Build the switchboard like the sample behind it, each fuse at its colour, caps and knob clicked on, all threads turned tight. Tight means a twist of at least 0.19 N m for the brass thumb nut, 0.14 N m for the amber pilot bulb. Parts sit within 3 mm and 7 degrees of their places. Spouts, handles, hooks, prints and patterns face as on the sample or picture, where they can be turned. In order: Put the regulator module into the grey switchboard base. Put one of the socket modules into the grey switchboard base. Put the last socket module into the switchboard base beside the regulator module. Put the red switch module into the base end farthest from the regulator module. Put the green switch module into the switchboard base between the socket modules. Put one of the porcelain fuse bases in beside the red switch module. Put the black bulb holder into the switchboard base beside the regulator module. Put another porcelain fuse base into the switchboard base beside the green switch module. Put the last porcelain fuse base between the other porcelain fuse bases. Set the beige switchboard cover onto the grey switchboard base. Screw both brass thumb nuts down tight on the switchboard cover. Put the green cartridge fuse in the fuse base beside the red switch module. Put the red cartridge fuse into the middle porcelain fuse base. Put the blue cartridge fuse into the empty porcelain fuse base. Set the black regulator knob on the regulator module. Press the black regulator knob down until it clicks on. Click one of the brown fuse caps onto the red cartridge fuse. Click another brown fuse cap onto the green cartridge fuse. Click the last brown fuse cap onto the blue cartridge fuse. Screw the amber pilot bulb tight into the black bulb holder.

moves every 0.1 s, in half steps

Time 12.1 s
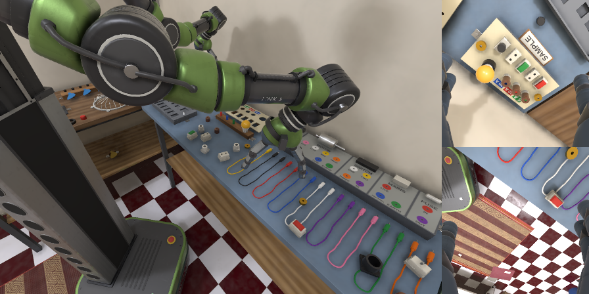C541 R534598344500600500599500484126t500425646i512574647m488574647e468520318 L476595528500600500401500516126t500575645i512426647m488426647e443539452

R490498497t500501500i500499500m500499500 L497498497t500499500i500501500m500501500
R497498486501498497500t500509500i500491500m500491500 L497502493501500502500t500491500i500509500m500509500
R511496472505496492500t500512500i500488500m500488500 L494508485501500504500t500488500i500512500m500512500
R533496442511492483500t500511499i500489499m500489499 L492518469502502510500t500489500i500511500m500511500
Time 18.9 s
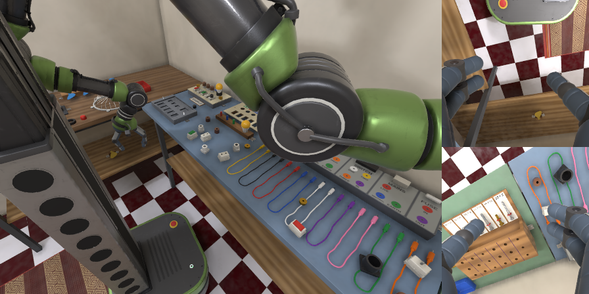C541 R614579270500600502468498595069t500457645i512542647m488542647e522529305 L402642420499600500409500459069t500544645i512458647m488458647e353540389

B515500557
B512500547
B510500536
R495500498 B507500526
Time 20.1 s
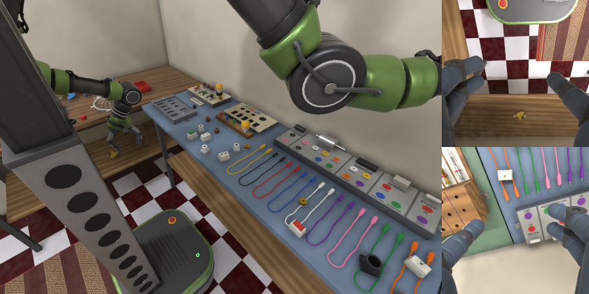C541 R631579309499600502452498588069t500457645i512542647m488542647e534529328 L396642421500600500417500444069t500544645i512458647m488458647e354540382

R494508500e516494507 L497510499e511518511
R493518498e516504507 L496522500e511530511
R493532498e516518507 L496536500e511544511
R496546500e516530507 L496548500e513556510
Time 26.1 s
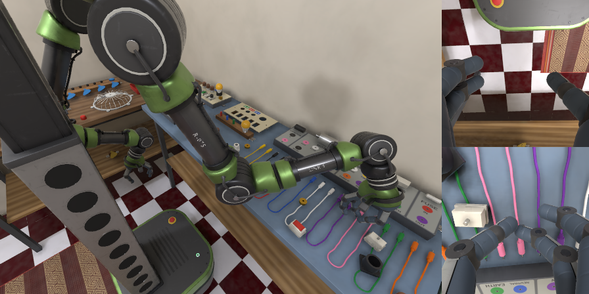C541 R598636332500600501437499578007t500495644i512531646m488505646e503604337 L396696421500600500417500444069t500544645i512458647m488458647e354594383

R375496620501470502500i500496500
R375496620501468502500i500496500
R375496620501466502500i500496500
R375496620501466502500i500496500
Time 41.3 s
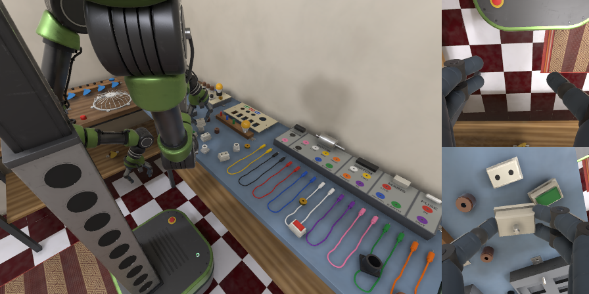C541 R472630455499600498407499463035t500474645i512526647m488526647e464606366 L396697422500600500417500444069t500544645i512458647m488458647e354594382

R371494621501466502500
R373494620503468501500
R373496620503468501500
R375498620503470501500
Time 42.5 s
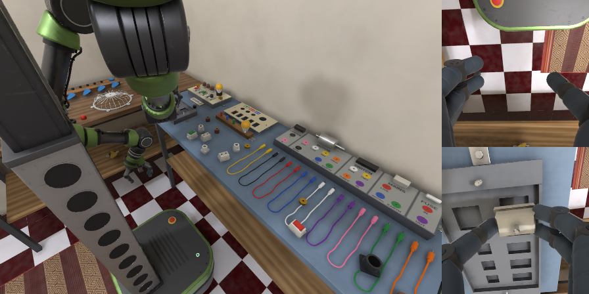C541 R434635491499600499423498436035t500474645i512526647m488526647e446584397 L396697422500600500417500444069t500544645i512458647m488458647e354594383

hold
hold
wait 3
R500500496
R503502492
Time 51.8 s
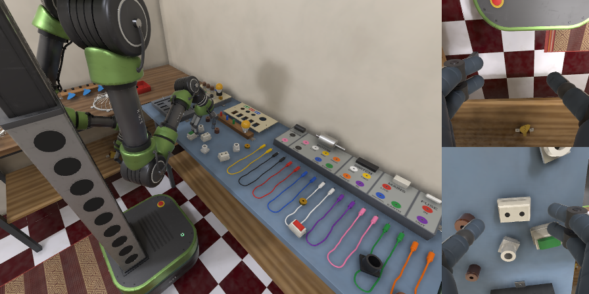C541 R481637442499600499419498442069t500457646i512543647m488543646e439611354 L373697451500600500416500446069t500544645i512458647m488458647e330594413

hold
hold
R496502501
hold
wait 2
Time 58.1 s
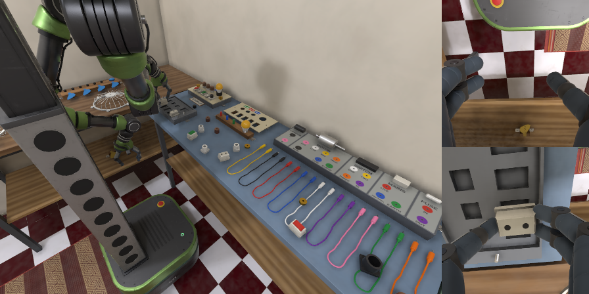C541 R416636514498600499423498436035t500475645i512527647m488527646e425590419 L372697451500600500416500446069t500544645i512458647m488458647e330594413

hold
R499510498
R499520498500502500500
R499526498
R499528498
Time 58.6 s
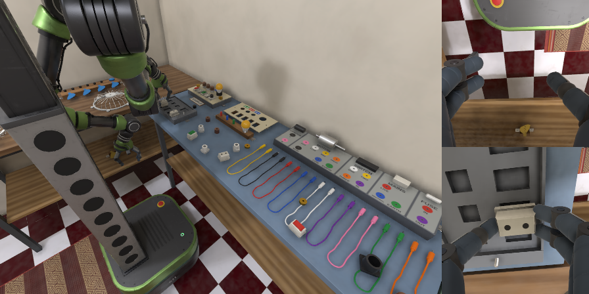C541 R416638514498600499422498437035t500475645i512527647m488527646e425590419 L372697451500600500416500446069t500544645i512458647m488458647e330594413

R499528498
R499526498
hold
hold
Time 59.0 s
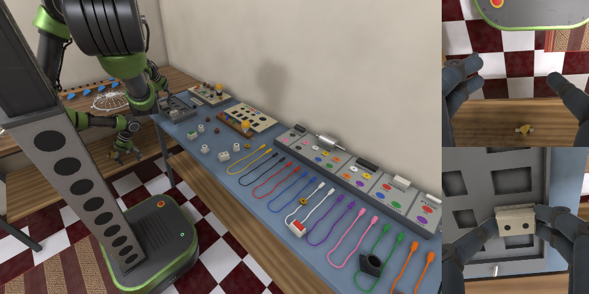C541 R416642514498600499422498437035t500475645i512527647m488527646e425590419 L372697451500600500416500446069t500544645i512458647m488458647e330594413

R499504498
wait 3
Rt500507498i500494498m500494498
R500502496t500499500i500499500m500499500
Rt500498500i500501500m500501500
Rt500497500i500503500m500503500
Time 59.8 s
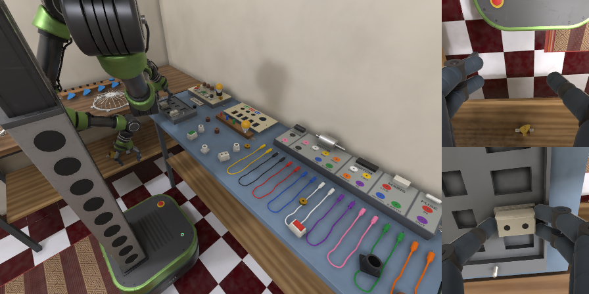C541 R416642514498600499422498437038t500473646i512528647m488528646e425590419 L372697451500600500416500446069t500544645i512458647m488458647e330594413

Rt500497500i500504500m500504500
Rt500491500i500508500m500508500
Rt500485500i500515500m500514500
Ri500517500m500516500
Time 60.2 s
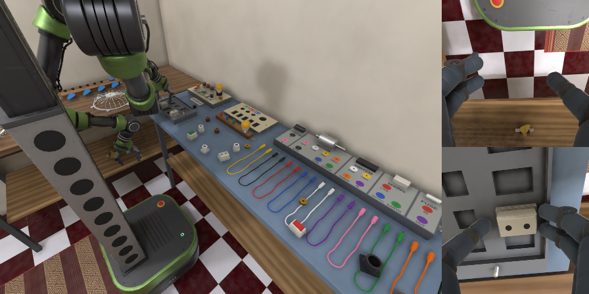C541 R416642514498600499422498437056t500461646i512534646m488535646e425590419 L373697451500600500416500446069t500544645i512458647m488458647e330594413

Ri500516500m500515500
Ri500516500m500515500
Ri500516500m500512500
Ri500517500m500498500
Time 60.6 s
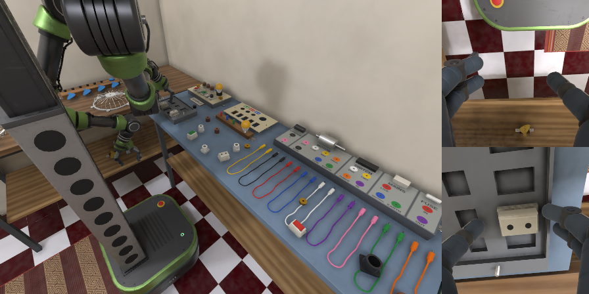C541 R416642514498600499422498437069t500457646i512536646m488550646e425590419 L373697451500600500416500446069t500544645i512458647m488458647e330594413

Ri500519499m500493500
Ri500520499
R499494496i500502500
R499476498i500491501
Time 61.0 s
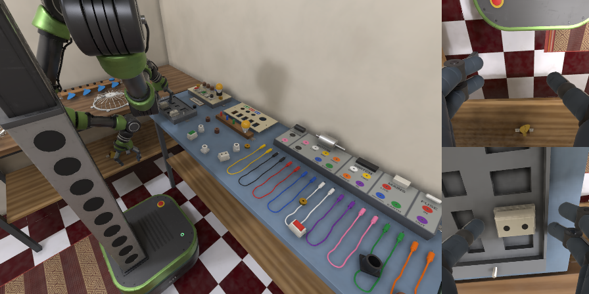C541 R416642514498600499422498437074t500457646i512552646m488543646e425590419 L372697451500600500416500446069t500544645i512458647m488458647e330594413

R508462488i500489501
R521456472500502500500
R543462445500504500500
R565472414500506500500i500498500
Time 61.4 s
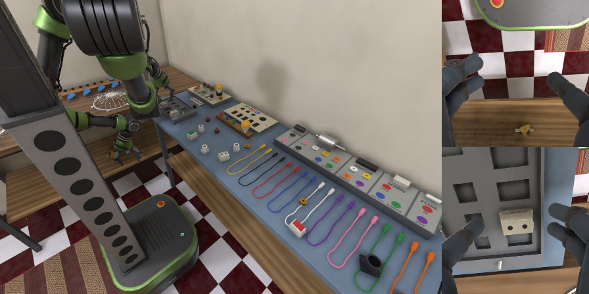C541 R419636510498600499422498438069t500457646i512543647m488543646e427593416 L372697451500600500416500446069t500544645i512458647m488458647e330594413

R584482392500508500500
R596492377500508500500
R600496371500510500500
R604500369499510498500
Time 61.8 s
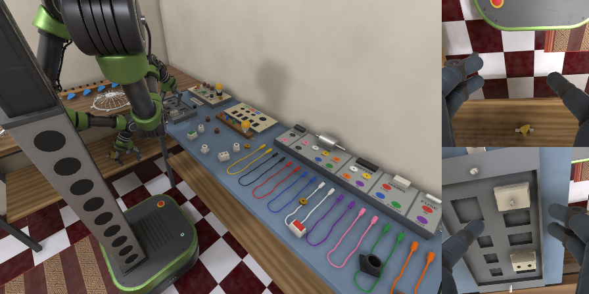C541 R434634492498600500419498441069t500457646i512542646m488543646e434602401 L373697451500600500416500446069t500544645i512458647m488458647e330594413

R603500368499512498500
R604502369499512498500
R603502368497512499500
R604502369497512499500
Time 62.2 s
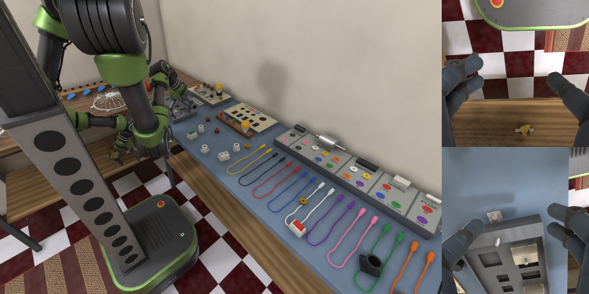C541 R450634471498600500415498447069t500457646i512542647m488543646e440609383 L373697451500600500416500446069t500544645i512458647m488458647e330594413

R604502369497512499500
R602502370499512498500
R601502368499512498500
R601502368499512498500
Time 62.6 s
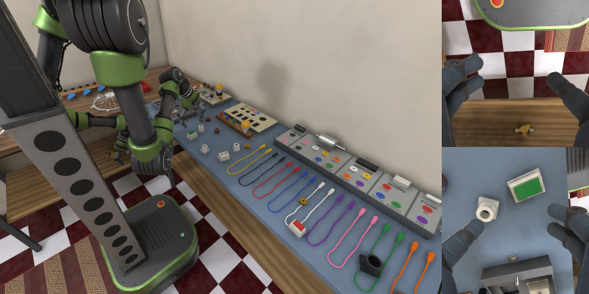C541 R467634451498600500412498452069t500457645i512542646m488543646e442611365 L373697451500600500416500446069t500544645i512458647m488458647e330594413

R602500370499512498500
R602500370499512498500
R602500370499512498500
R600502371499510498500
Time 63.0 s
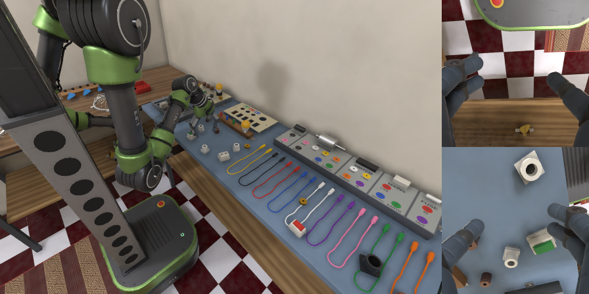C541 R483634431498600500409498458069t500457645i512542646m488543646e438610350 L373696451500600500416500446069t500544645i512458647m488458647e330594413

R599504373499510498500
R596508377499510498500
R584514392
R565520414499506498500
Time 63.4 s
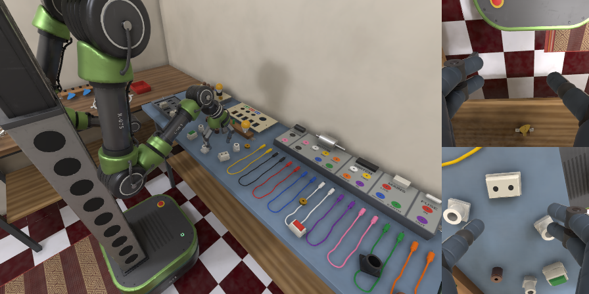C541 R498635413498600500407498462069t500457645i512542646m488543646e427608345 L373696451500600500416500446069t500544645i512458647m488458647e330594413

R543520445
hold
R508508486
hold
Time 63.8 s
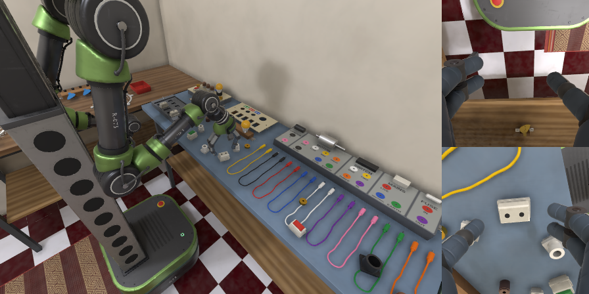C541 R502637408499600500407499463069t500457645i512542647m488543646e423608345 L373696451500600500416500446069t500544645i512458647m488458647e330594413

hold
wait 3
R498504501
hold
hold
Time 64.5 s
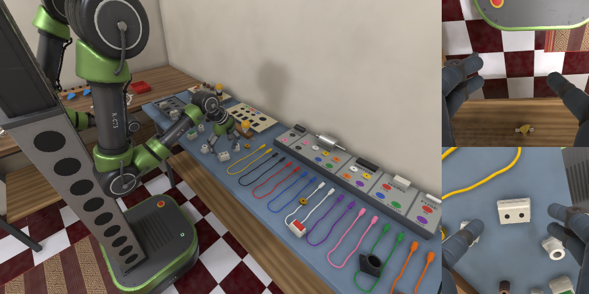C541 R502637408499600500407499463069t500457645i512542646m488543646e423608345 L373696451500600500416500446069t500544645i512458647m488458647e330594413

hold
R496518501t500504500i500496500m500496500
R497532503500502500500t500505500i500495500m500495500
R497546503t500505500i500495500m500495500
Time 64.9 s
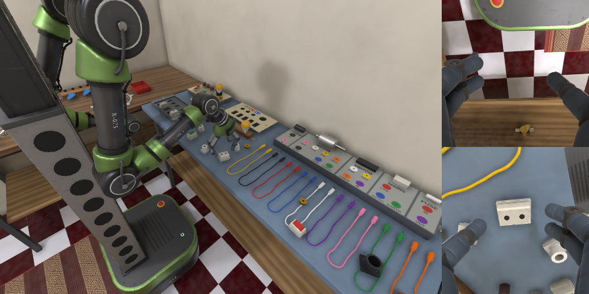C541 R502640408499600500407499464062t500460646i512539647m488539646e423608345 L373696451500600500416500446069t500544645i512458647m488458647e330594413

R497548503t500505500i500495500m500495500
R498538501t500505500i500495500m500495500
Rt500505500i500495500m500495500
Rt500505500i500495500m500495500
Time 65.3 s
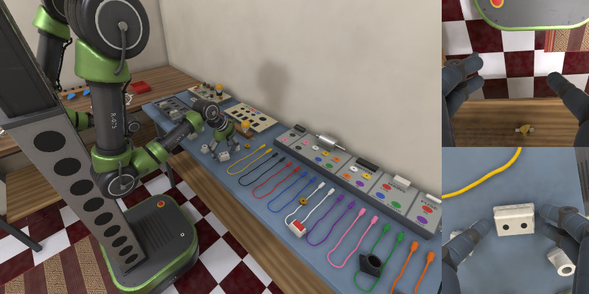C541 R502645409499600500407498464051t500466646i512533647m488534646e422607344 L373696451500600500416500446069t500544645i512458647m488458647e330594413

Rt500505500i500495500m500495500
Rt500505500i500495500m500495500
Rt500505500i500495500m500495500
Rt500505500i500495500m500495500
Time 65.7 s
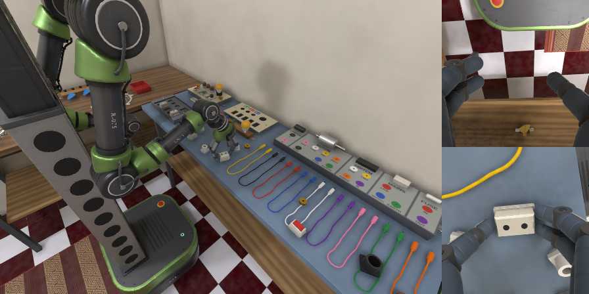C541 R502645409499600500407499464039t500472646i512528647m488528646e422607344 L373696451500600500416500446069t500544645i512458647m488458647e330594413

Rt500505500i500495500m500495500
Rt500501500i500499500m500499500
Rt500505498i500496499m500497499
Rt500511497i500492498m500493498
Rt500515495i500489497m500489497
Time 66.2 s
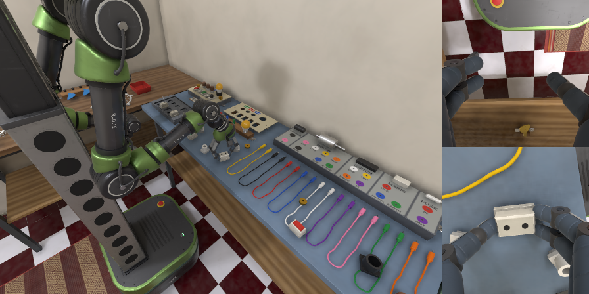C541 R502645409499600500407499464035t500474645i512526647m488527646e422607344 L373696451500600500416500446069t500544645i512458647m488458647e330594413

R497498499i500489497
R497482499i500488497m500488497
R493464505
R479446523500498500500
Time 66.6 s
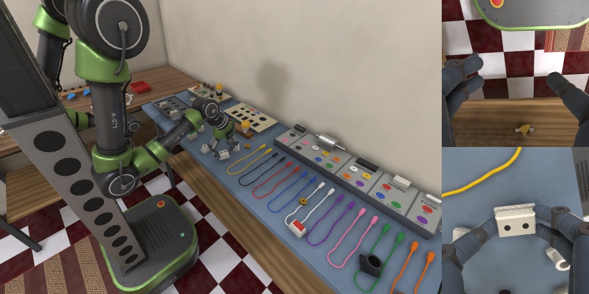C541 R501642409499600500407499464035t500475645i512526647m488527646e423607344 L373696451500600500416500446069t500544645i512458647m488458647e330594413

R457440549500494500500
R432444578500492500500
R413454603500490500500
R400468618500488500500
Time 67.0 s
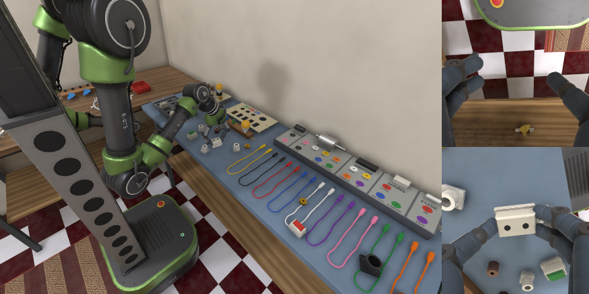C541 R492633421499600499408499460035t500475645i512526647m488527646e430609345 L373696451500600500416500446069t500544645i512458647m488458647e330594413

R394476625500488500500
R391482628501486502500
R389482629501486502500
R389484629501486502500
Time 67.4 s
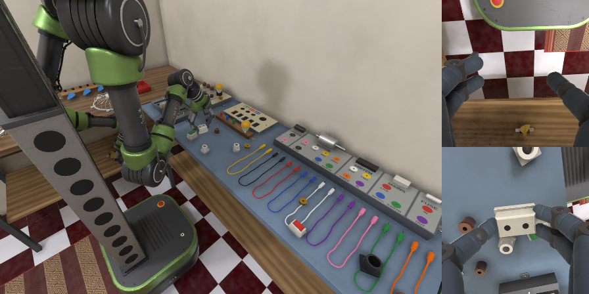C541 R475630441499600499411499454035t500475645i512526647m488527646e440611354 L373696451500600500416500446069t500544645i512458647m488458647e330594413

R389484629501486502500
R391484628501486502500
R391484628501486502500
R390484626501486502500
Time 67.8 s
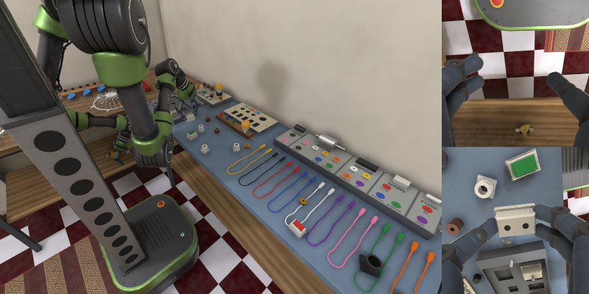C541 R459627462499600499415499447035t500475645i512526647m488527646e442611372 L373697451500600500416500446069t500544645i512458647m488458647e330594413

R392484626500486500500
R392484626500486500500
R393484628501486502500
R394492625503486501500
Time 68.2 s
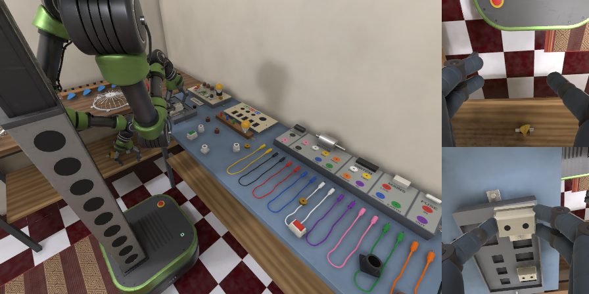C541 R442625482499600498419498441035t500475645i512526647m488527646e438606391 L373697451500600500416500446069t500544645i512458647m488458647e330594413

R398504619503488501500
R417528597
R441550568501494502500
R467560536
